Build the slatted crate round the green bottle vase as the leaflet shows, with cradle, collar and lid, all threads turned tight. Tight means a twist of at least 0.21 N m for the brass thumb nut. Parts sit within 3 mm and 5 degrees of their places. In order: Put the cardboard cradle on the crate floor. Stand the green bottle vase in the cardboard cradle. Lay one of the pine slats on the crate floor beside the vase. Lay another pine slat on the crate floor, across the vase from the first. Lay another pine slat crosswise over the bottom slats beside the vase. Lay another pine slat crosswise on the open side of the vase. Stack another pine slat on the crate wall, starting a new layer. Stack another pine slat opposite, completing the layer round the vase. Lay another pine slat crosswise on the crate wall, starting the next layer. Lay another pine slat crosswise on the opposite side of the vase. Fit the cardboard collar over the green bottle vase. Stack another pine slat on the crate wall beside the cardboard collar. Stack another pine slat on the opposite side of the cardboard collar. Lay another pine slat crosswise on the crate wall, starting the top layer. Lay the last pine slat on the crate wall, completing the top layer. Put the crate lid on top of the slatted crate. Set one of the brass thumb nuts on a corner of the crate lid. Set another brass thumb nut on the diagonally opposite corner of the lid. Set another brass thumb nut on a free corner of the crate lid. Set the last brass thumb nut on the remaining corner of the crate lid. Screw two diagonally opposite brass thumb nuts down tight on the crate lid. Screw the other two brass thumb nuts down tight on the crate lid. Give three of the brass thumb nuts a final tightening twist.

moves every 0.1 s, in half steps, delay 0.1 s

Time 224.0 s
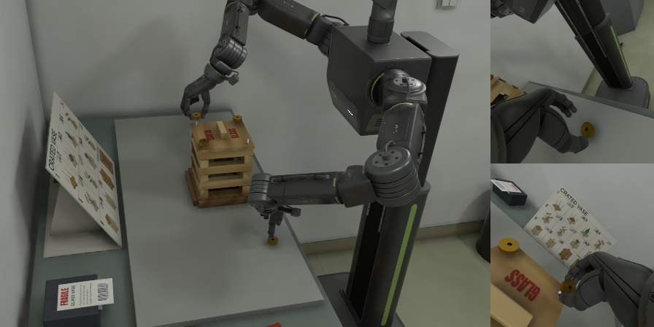C532 R476679597500600500403500475019t514523605i520554605m506555606r491536547l482535543e510614676 L532721525501600501474501404042t513488605i520433605m505433605r492466555l482467550e585646477

R502514503
hold
hold
hold
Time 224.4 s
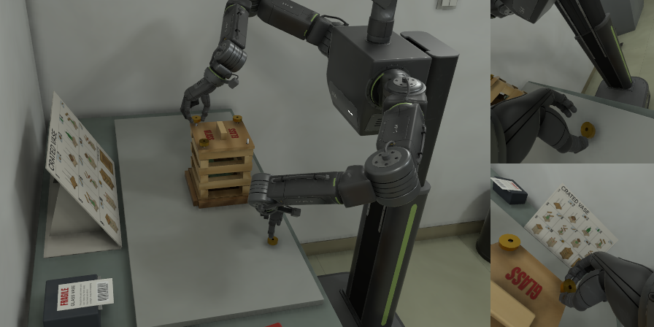C532 R476681597500600500403499475019t514523605i520554605m506555606r491536547l482535543e510615676 L532721525501600501474501404042t513488605i520433605m505433605r492466555l482467550e585646477

hold
R503504501 L501520502
R503510501 L500540500
R501510502 L500554500
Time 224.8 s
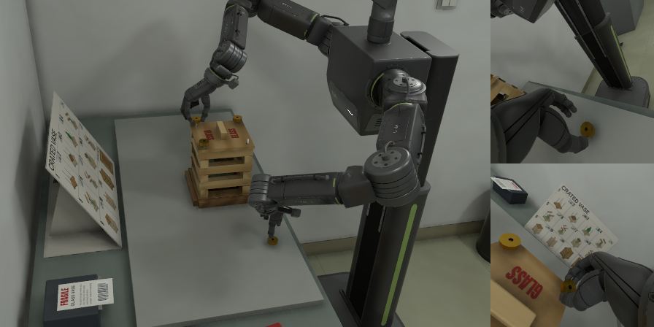C532 R476682597500600500403499475019t514523605i520554605m506555606r491536547l482535543e510616676 L532723525501600501474501404042t513488605i520433605m505433605r492466555l482467550e584647478

R501508502500504500500 L501552502
R501504502500528500500e494494473 L501536502
R503500501500558500500e494468438
R503500501502590499500e499438396
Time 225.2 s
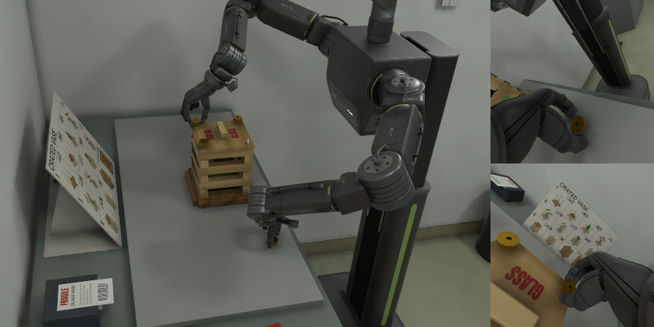C532 R476683597500600499401500486019t513523605i520554605m506556606r491536547l482535543e509615673 L532730525501600501474501404042t513488605i520433605m505433605r492466555l482467550e582650479

R503500501502610499500e510420367
R504500502503614501500e521420354
R504498502501604502500e524440372
R504498502502574503500
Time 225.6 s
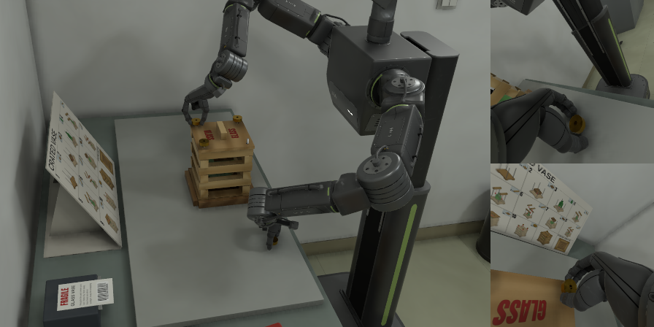C532 R476683597500600500409501542019t513524605i521554605m506556606r491536547l482535543e511603653 L532730525501600501474501404042t513488605i520433605m505433605r492466555l482467550e582650479

R502498503501544502500
L502498503
hold
hold
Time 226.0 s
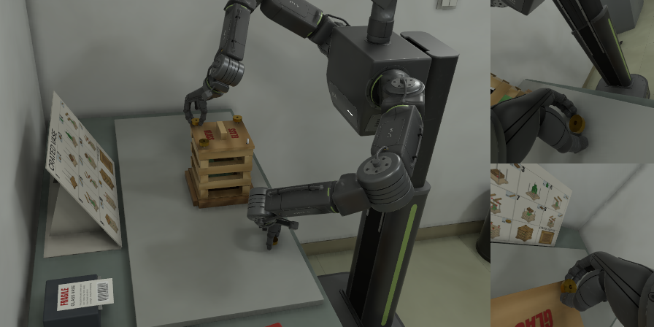C532 R476683597500600500419500558019t513523605i521554605m506556606r491536547l482535543e512601647 L532730525501600501474501404042t513488605i520433605m505433605r492466555l482467550e582650479

hold
R504500502t501511497i499494498m499492497 Lt500497500i500503500m500503500
Rt500504499i500498499m500497499 Lt500495500i500505500m500505500
Rt500499500i500501500m500501500 Li500505500
Rt500499500i500501500m500501500 Lt500495500i500505500m500505500
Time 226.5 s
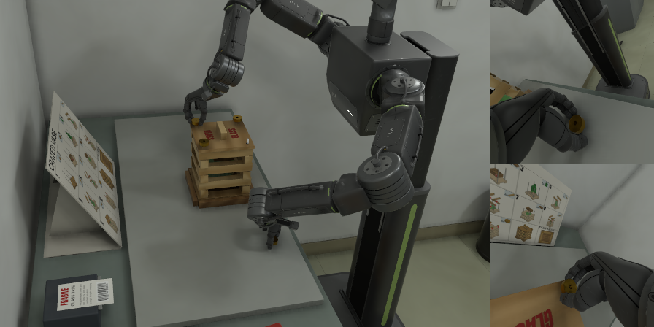C532 R476683597500600500419500558021t513522605i521556605m506557606r491536547l482535543e512601647 L532730525501600501474501404034t513485605i520438605m505437605r492466555l482467550e582650479

Rt500498500i500502500m500502500 Lt500496500i500505500m500505500
Rt500497500i500502500m500502500 Lt500495500i500505500m500505500
Rt500495500i499506500m500505500r500499501l500500501 Lt499495500i500505500m500505500
Rt500493500i499508500m500507499r500500503 Lt499495500i500505500m500505500
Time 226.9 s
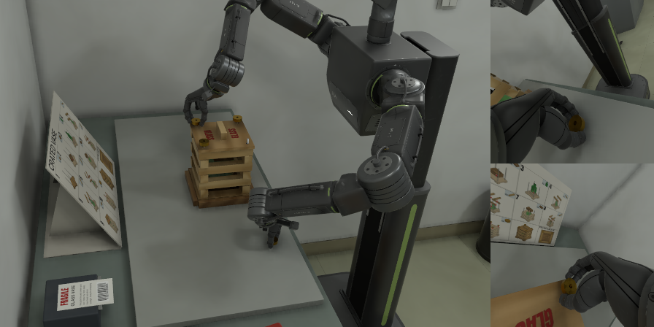C532 R476683597500600500419500558028t513519605i521559606m506561606r491536547l482535543e512601647 L532730525501600501474501404024t513480605i520443606m505443605r492466555l482467550e582650479

Ri499506500m500504499r500499503l500498504 Lt499500500i500501500m500505500
Rr500498504l501497504 Lt500497499i500502499m500501499
Rr500499505l501499504 Lt501490497i500505498m500502498r500500499l500500499
Rr500499504l501500503 Lt502484496i499507498m500504498r500500497l500500498
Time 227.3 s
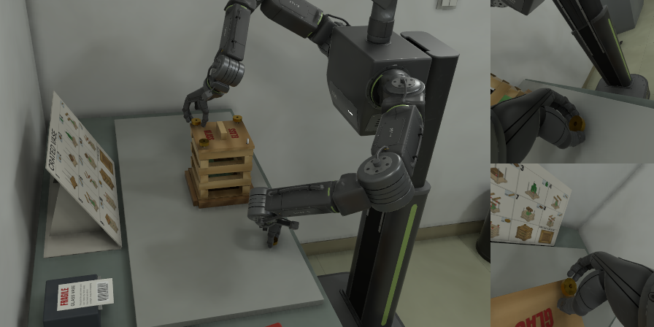C532 R476683597500600500419500558038t513514605i520565605m506565605r491534552l482533547e512601647 L532730525501600501474501404021t512479605i520444605m505445605r492466555l482467550e582650479

R502496503 Lm500505498
R502480503r500500502e511482495 Li499508498l501500498
R503464508500498500500l500500501e522464497 L501494502m500506498r499500498l501500498
R506454530500488500500e527454525 L502476503r499500498e499486498
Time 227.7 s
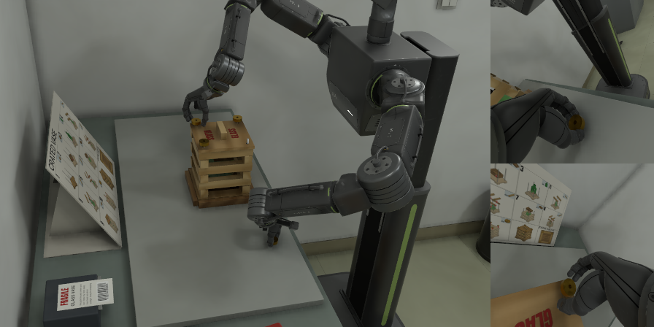C532 R476681597500600500419500558038t513514605i520565605m506565605r491534555l482533549e514599647 L532730525501600501474501404020t512477604i521444605m505445605r492466552l483467547e582650479

R511458558500478500500e527456564 L500452507i498509498r500500498l500500498
R515470592500466500500e526466606 L494420523498494501500t502486496r500500498l500500498
R518484614500458500500e526486640 L488394542500488500500r500500498
R519494620500452500500e529502655 L480380562500482500500r500500498l500500498
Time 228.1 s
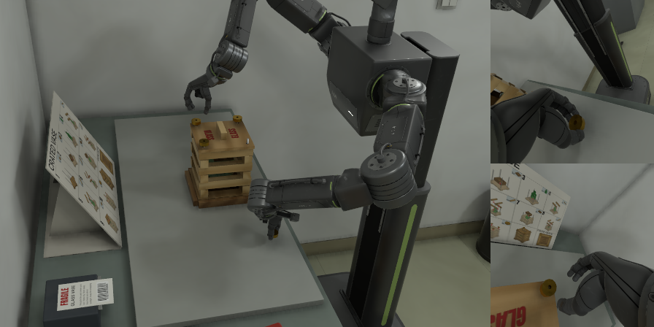C532 R478676608499600500411499545038t513514605i520565605m506565605r491534556l482533550e518593660 L531720527500600500476500403019t512477604i520444606m505446605r492466550l482467545e584646478

R521500612500448500500e529526662 L474376576500478500500
R520502593500446500500e528550658 L471376585500476500500
R518504575500446500500e528572651 L471376588500476500500
R513506561500448500500e529588638 L471376588502474499500i499509497r500499499l500499500
